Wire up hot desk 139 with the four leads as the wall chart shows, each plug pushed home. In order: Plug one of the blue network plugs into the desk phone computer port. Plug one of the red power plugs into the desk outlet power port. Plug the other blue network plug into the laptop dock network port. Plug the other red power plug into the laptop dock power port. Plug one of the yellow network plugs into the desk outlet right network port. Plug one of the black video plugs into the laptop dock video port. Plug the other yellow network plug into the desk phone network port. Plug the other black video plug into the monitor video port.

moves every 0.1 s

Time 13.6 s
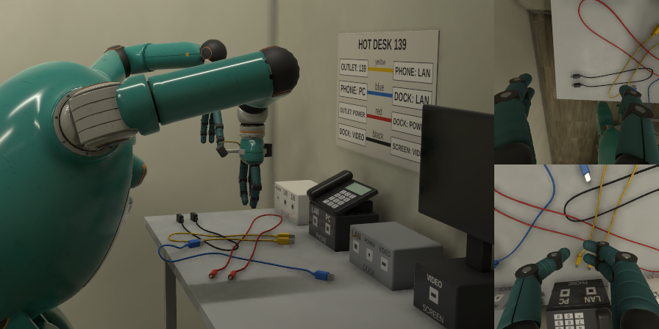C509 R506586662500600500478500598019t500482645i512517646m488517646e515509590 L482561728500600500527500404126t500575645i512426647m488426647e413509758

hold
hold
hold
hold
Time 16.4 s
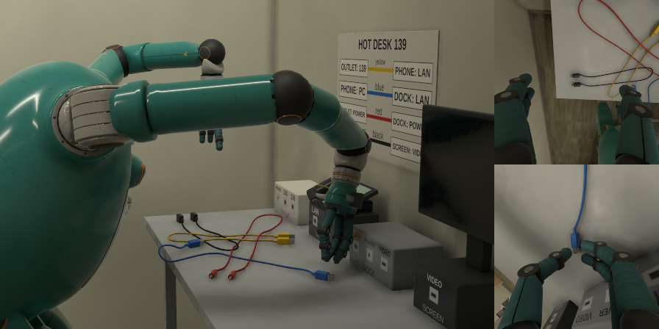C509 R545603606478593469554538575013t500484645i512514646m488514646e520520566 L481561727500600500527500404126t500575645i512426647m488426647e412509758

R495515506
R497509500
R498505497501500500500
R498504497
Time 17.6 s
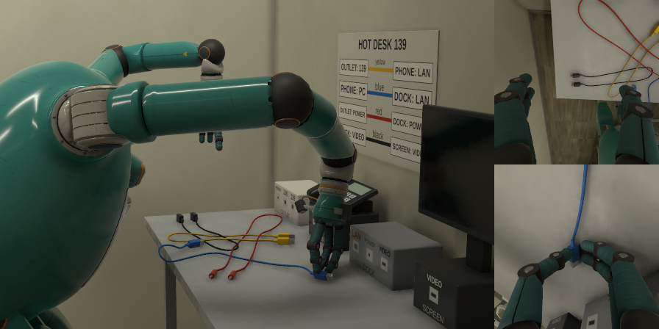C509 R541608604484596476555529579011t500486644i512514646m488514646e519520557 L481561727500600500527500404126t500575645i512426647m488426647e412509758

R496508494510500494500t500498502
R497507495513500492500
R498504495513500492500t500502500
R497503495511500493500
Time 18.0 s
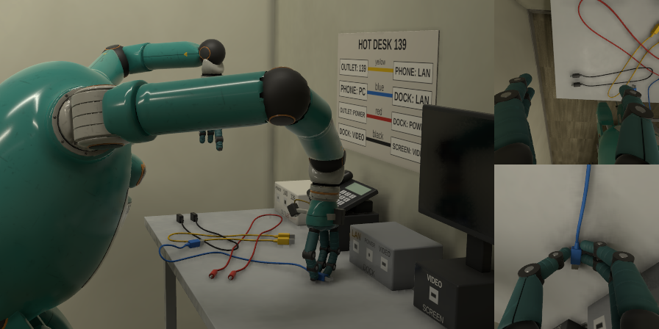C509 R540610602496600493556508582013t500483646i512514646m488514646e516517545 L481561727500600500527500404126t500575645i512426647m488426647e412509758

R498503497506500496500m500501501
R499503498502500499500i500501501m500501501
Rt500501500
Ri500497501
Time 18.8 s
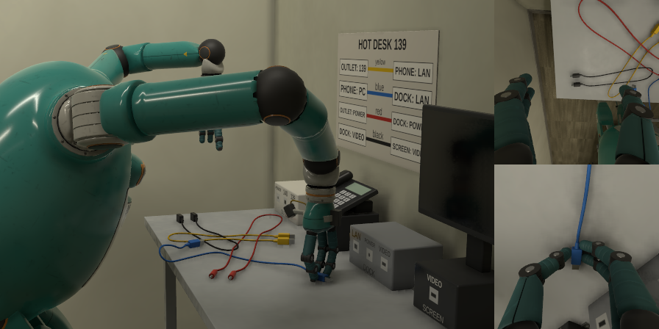C509 R540610602500600499557501582012t500484646i512512647m488515647e515517541 L481561727500600500527500404126t500575645i512426647m488426647e412509758

Rt500519491i500487494m500486494
R499502499t500523488i500482491m500482492
R499497499
R500491499t500522489i500483493
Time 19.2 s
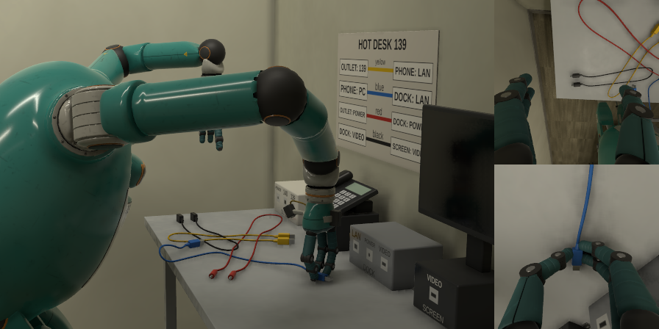C509 R539609602499600499557501582008t500487645i512511646m488513646e515517540 L481561727500600500527500404126t500575645i512426647m488426647e412509758

R501482500
R500476500
R500475500
R500479500
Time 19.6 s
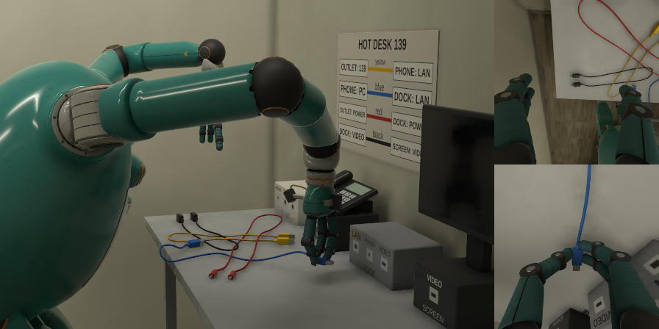C509 R539600601499600499557501582008t500488645i512511646m488513646e513513538 L481561727500600500527500404126t500575645i512426647m488426647e412509758

R500489500
R500497500
R500500500
hold
R499499502500499500500
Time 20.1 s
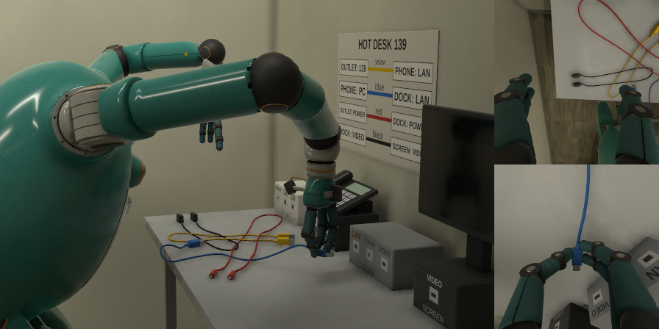C509 R539597602499600499557501582008t500488645i512511646m488513646e513512538 L481561727500600500527500404126t500575645i512426647m488426647e412509758

R495497510501495499500e502496507
R490494521501489499500e504495514
R486493532501480499500e507497521
R484495539502472499500e508500526
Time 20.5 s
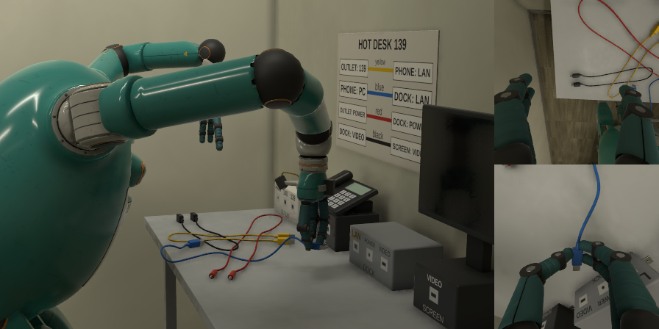C509 R536595610501600500542500591008t500488645i512511646m488513646e515510543 L481561727500600500527500404126t500575645i512426647m488426647e412509758

R486496541503469498500e507500527
R488498539503469499500e506501526
R490500539503469499500
R493502541504470500500
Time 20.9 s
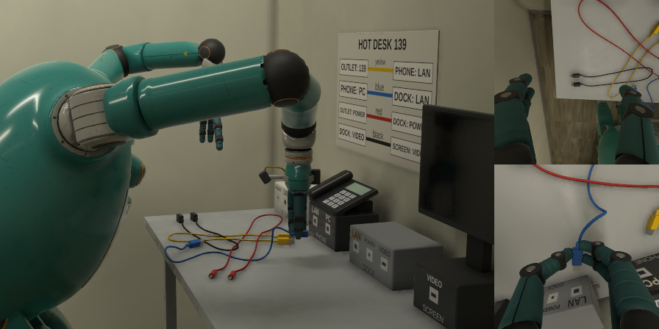C509 R530594628502600504496496600008t500488645i512511646m488513646e518511556 L481561727500600500527500404126t500575645i512426647m488426647e412509758

R496505546504472500500
R501507552503475500500
R511511552502485500500e501515549
R520513547
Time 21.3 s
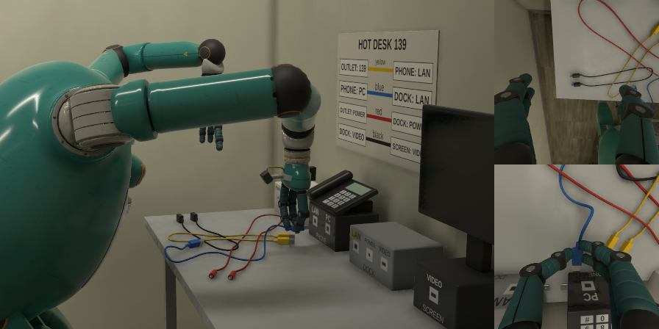C509 R532597649499600508462492592008t500488645i512511646m488513646e520518574 L481561727500600500527500404126t500575645i512426647m488426647e412509758

R521511530
R517508513
R510504504
R503501501
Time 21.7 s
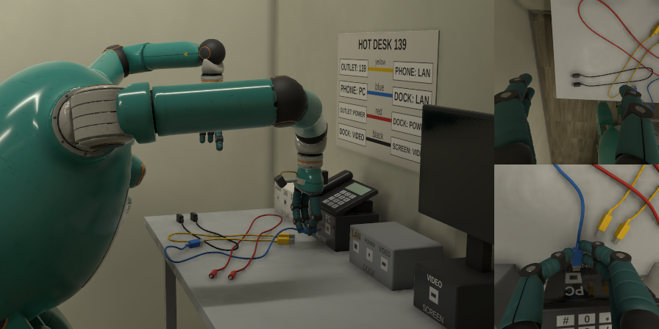C509 R539601658499600509462492592008t500488645i512511646m488514646e519523584 L481561727500600500527500404126t500575645i512426647m488426647e412509758

R500500500500500499500
hold
hold
hold
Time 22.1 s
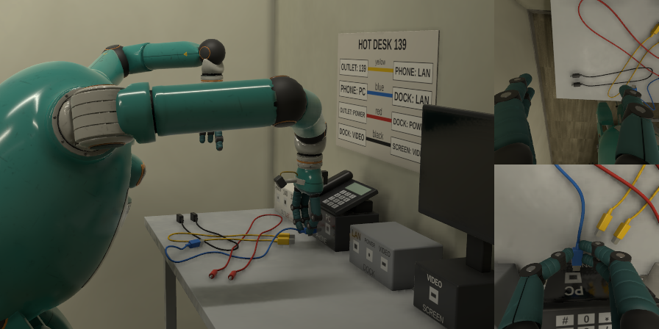C509 R539601658500600508462492592008t500488645i512511646m488514646e519523583 L481561727500600500527500404126t500575645i512426647m488426647e412509758

R503499499501499502500
R506498498501499504500
R506498498501499504500
R504499499500499503500
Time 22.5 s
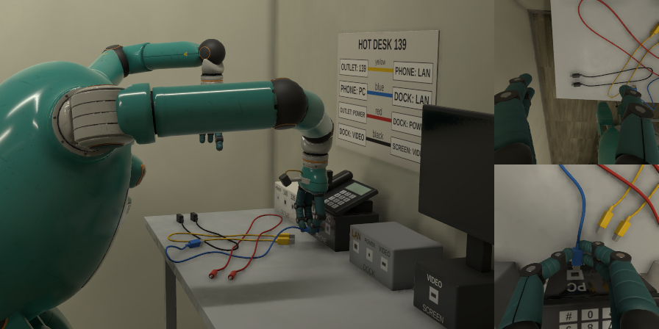C509 R540600657495599510461489592008t500488645i512511646m488514646e519524583 L481561727500600500527500404126t500575645i512426647m488426647e412509758

R502500499500500502500
hold
hold
hold
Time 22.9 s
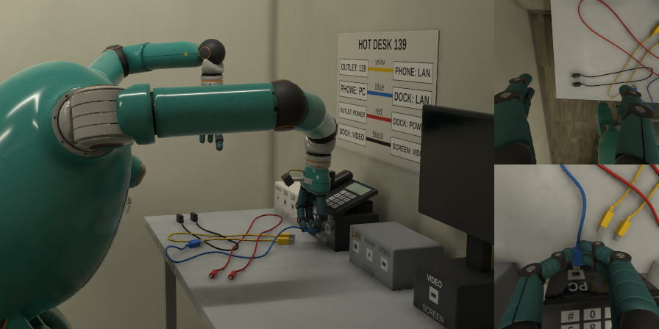C509 R541600657494599510461489592008t500488645i512511646m488514646e519525583 L481561727500600500527500404126t500575645i512426647m488426647e412509758

R502500501500500498500t500524487i500481491m500481492
R503501502i500481490m500480491
R503501502500500498500t500525486
R503501501
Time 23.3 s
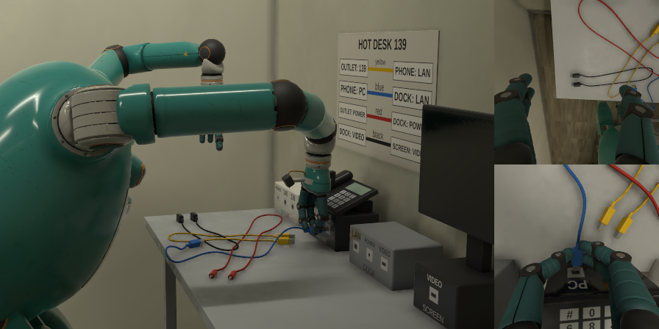C509 R542601657496599510461490592007t500488644i512511646m488514646e519525584 L481561727500600500527500404126t500575645i512426647m488426647e412509758

R503500501
R503500501
R504500501
R505500502
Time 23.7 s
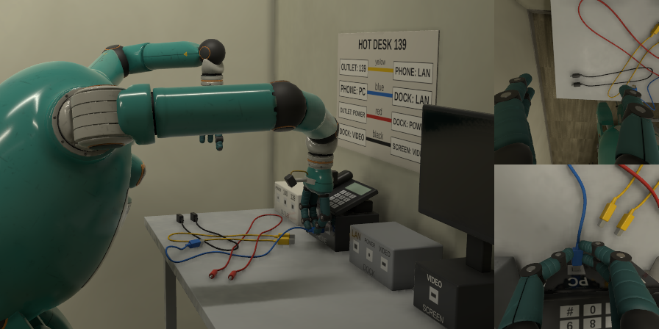C509 R543601658496599510461490592007t500488644i512511646m488514646e519525584 L481561727500600500527500404126t500575645i512426647m488426647e412509758

R508499503501501499500
R511499503501502497500
R513499504
R515499504501501498500
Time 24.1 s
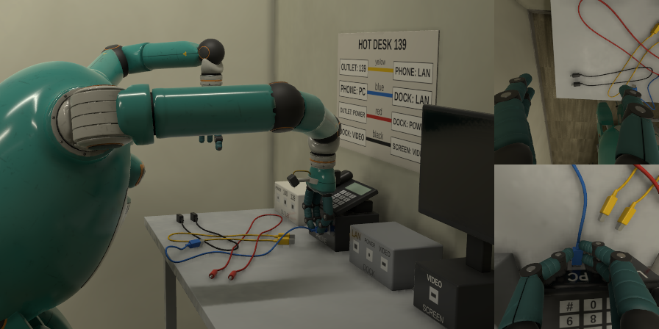C509 R546600659498599510462490592007t500488644i512511646m488513646e518526586 L481561727500600500527500404126t500575645i512426647m488426647e412509758

hold
hold
R506500501
R502500500
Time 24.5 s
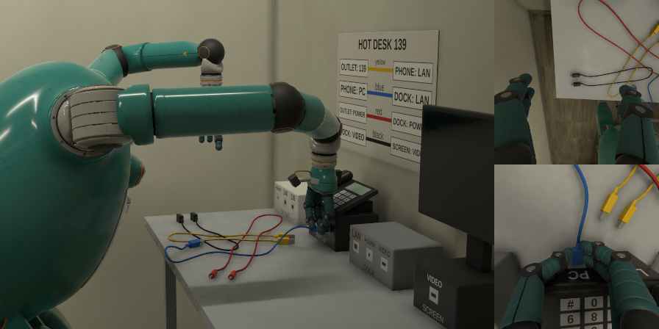C509 R546600659498599510462490592007t500488644i512511646m488514646e518526586 L481561727500600500527500404126t500575645i512426647m488426647e412509758

R502500500
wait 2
R502500501t500524487i500481491
R501500501t500517491i500487494m500486494
Rt500503498i500499499m500497499
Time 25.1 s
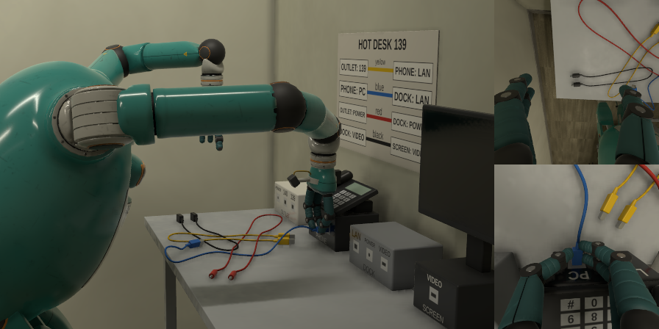C509 R546600659499599511463490592008t500487644i512511646m488514646e519526585 L481561727500600500527500404126t500575645i512426647m488426647e412509758

R500500501t500493501i500508501m500505501
R500499501t500492501i500509501m500506501
R499497500t500492501i500509501m500506500e500494500
R497491495t500496501i500504501m500503500
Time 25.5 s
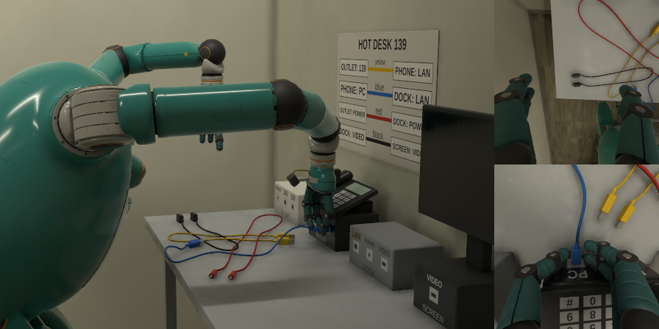C509 R546600659499599511463490592022t500480645i512519647m488519647e518524585 L481561727500600500527500404126t500575645i512426647m488426647e412509758

R494484488t500501500i500499500m500499500
R492477469t500507498i500494499m500494499
R491474451t500502500i500498500m500498500
R492478440499500500500t500507498i500494498m500495498e499478441
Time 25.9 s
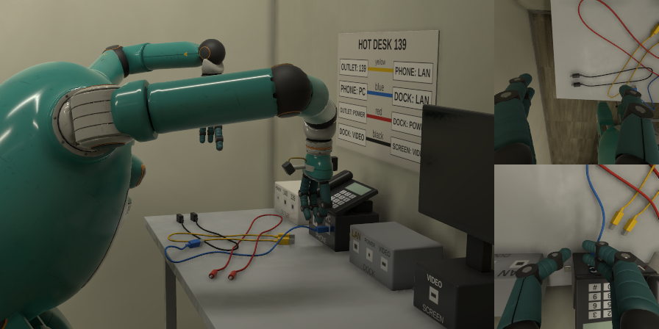C509 R542590643500599511463490592017t500483645i512517646m488516646e520517570 L481561727500600500527500404126t500575645i512426647m488426647e412509758

R494483436498500501500t500498501i500501500m500501500e494481442
R495486435498500501500e490485443
R495489435497500501500e485489445
R496491435e482492447
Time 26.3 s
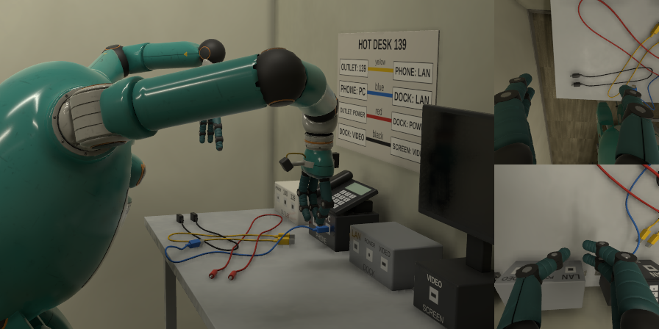C509 R539584615500600508463492592018t500481645i512517646m488517646e515510545 L481561727500600500527500404126t500575645i512426647m488426647e412509758

R497491435497500500500e477493446
R496493435497500500500e474496449
R497492435497500500500e471494454
R497493436497499500500
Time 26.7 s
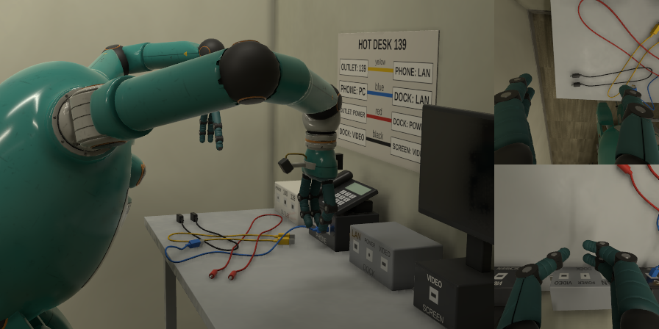C509 R538581586500600504463496593019t500481646i512517646m488517646e503507522 L481561727500600500527500404126t500575645i512426647m488426647e412509758

R497494436497499501500
R498493436497500500500
R498494435
R497493435498500500500
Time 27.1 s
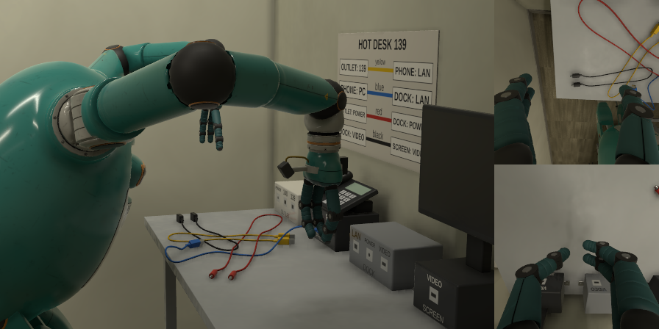C509 R536578558501600502462499593019t500481646i512517646m488517646e487507505 L481561727500600500527500404126t500575645i512426647m488426647e412509758

R497493438
R498494451
R498495466
R499497484
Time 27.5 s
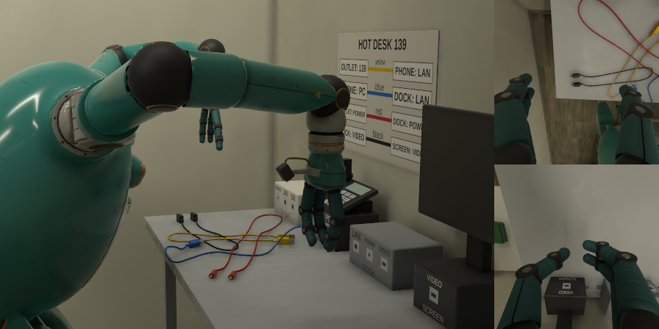C509 R535575539500600501462499593019t500481646i512517646m488517646e474508497 L481561727500600500527500404126t500575645i512426647m488426647e412509758

R500499495499500500500
hold
hold
hold
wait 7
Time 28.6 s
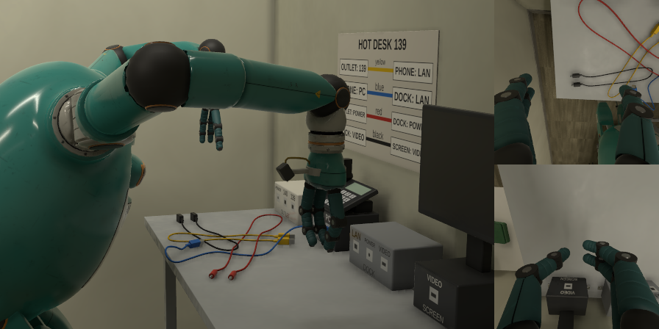C509 R535575538500600500462500593019t500481646i512517646m488517646e473508497 L481561727500600500527500404126t500575645i512426647m488426647e412509758

hold
L502504487500498500500t500496500i500504500m500504500
L505509471500495500500t500488500i500512500m500512500
L508513457500492500500t500488500i500512500m500512500
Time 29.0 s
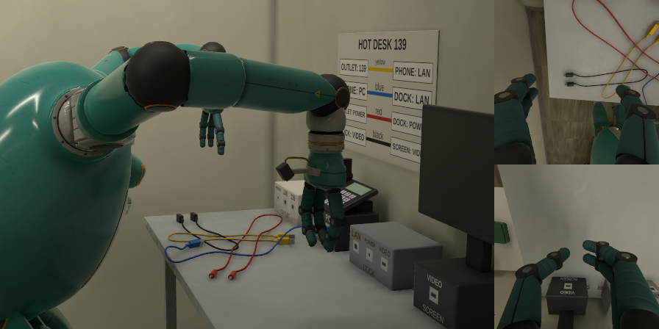C509 R535575538500600500462500593019t500481646i512517646m488517646e473508497 L482564719500600500532500405116t500567646i512434647m488434647e416510758

L510515447500490500500t500490500i500511500m500511500
L511515443499487500500t500493500i500511500m500511500
L511515442499485500500t500494500i500511500m500511500e550508486
L510515442499484500500t500495500i500511500m500511500e552505480
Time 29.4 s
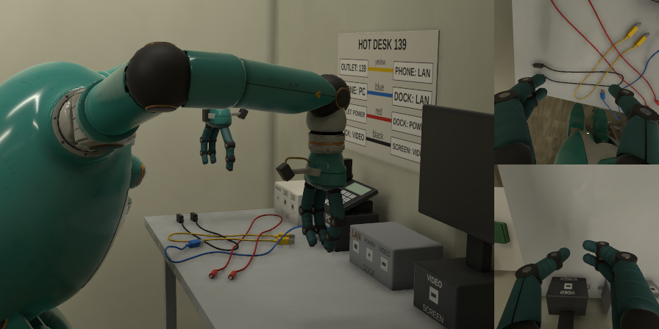C509 R535575538500600500462500593019t500481646i512517646m488517646e473508497 L486570694500600500550500414093t500557646i512448647m488448647e436514754

L510515442500483500500t500494500i500504500m500504500
L511515441499482499500t500493500i500504500m500504500
L511515441499481499500t500492500i500504500m500504500
L510515442499481500500t500499500
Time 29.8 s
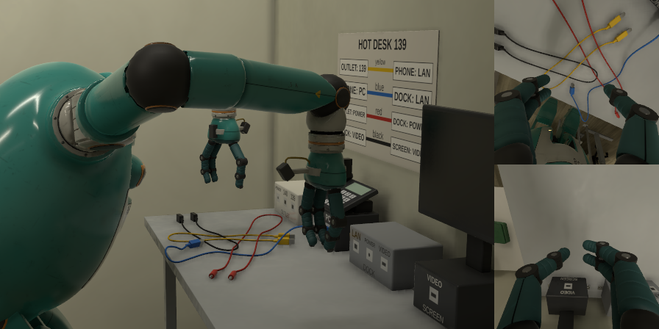C509 R535575538500600500462500593019t500481646i512517646m488517646e473508497 L491577668500600500572500430079t500550646i512453647m488453647e459518740

R500500500 L510515442499481500500t500487499i500514499m500514499
L511515442499481500500t500498500i500501500m500501500
L511515442499481500500t500496500i500502500m500502500e535508449
L510516442499483500500t500503500i500494500m500494500e530508447
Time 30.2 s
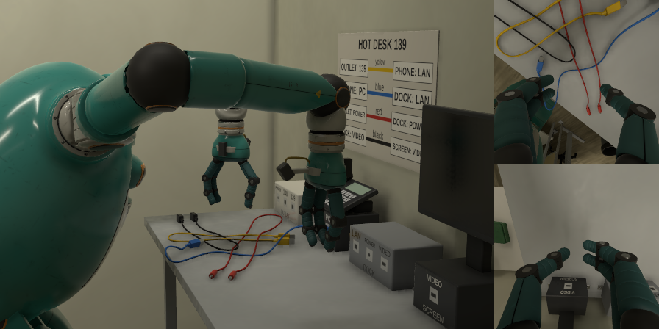C509 R535575538500600500462500593019t500481646i512517646m488517646e473508497 L494583646500600500587500450070t500545646i512458647m488458647e477523719

L510517443499484500500e525509447
L510519443499485500500
L510519443500486500500
L510521443500488500500
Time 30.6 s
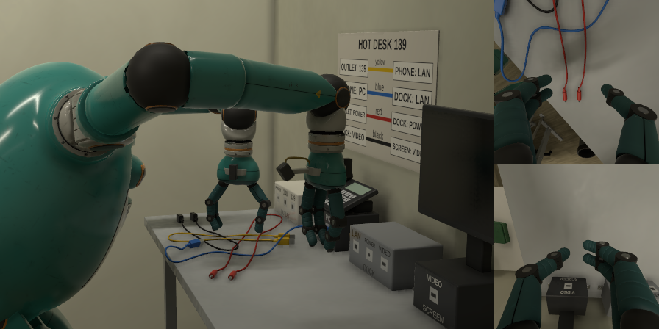C509 R535575538500600500462500593019t500481646i512517646m488517646e473508497 L499592618499600501596501473075t500547646i512455647m488455647e486527695

L509522446499491499500
L507519458499495499500
L505514472
L503507487
